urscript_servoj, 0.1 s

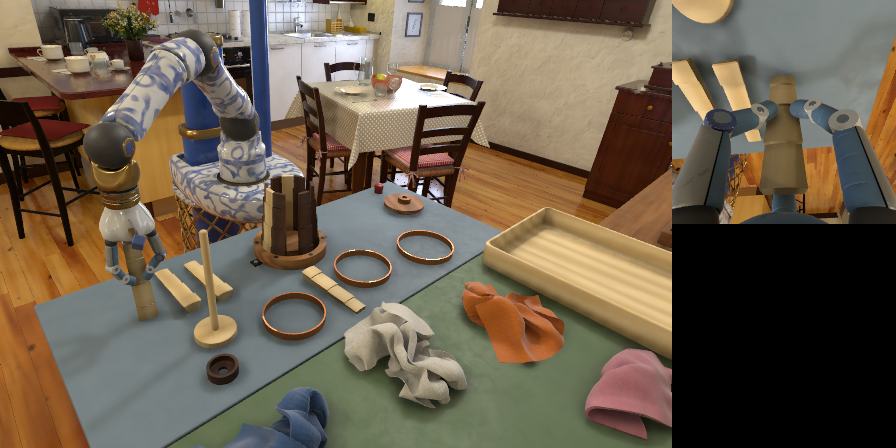R joints 46 44 -6 71 4 65 73, 427 -436 107, 0 -1 -100, -58 -81 1, 18, tips 0 -16 147, 14 8 147, -16 9 148. Torso joints 482. Base. Camera 1162 -596 598, -65 58 -49, 65 76 4
servoj([0.8062, 0.7674, -0.1077, 1.2352, 0.0764, 1.1376, 1.2772])
rq_move(223)
set_thumb([0.000, -0.016, 0.147])
set_index([0.014, 0.008, 0.147])
set_middle([-0.016, 0.009, 0.148])
set_torso([0.482])
set_base([0.000, 0.000, 0.0000])

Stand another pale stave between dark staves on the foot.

rq_move(250)
set_thumb([0.000, -0.015, 0.147])
set_middle([-0.008, 0.004, 0.145])
set_base([0.000, 0.000, 0.0001])
